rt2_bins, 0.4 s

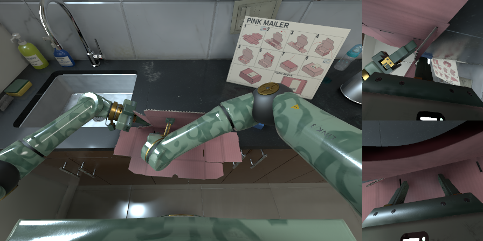R 426 51 881, 67 -4 -74, -7 -100 -1, 77. L 463 117 920, -1 -88 -48, 100 -3 2, 0. Base. Head 0 54. Camera 124 1 1406, 58 0 -81, 0 -100 0

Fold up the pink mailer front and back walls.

0 128 128 128 128 128 128 74 120 129 124 128 129 127 255 128 128 128 128 128
